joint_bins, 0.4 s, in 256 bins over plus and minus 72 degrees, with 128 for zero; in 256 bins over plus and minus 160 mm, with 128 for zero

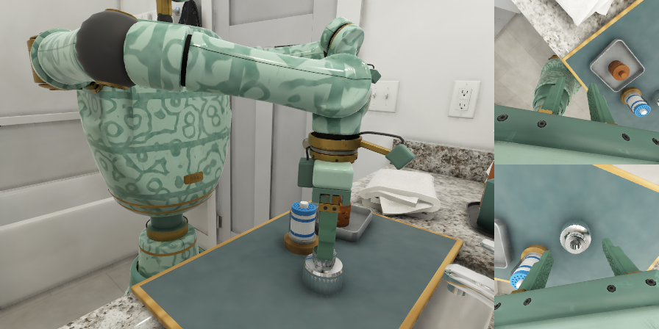R joints 98 9 -104 59 -109 96 -11, 576 -69 95, -1 0 -100, 52 -86 0, 76. L joints 110 51 -97 117 135 -109 140, 417 220 191, 0 0 -100, 64 -77 0, 36. Torso joints 364. Base. Camera 781 -445 323, -67 68 -28, 71 70 1

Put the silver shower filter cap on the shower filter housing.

119 126 127 124 126 119 130 177 128 128 128 128 128 128 128 82 128 128 128 128
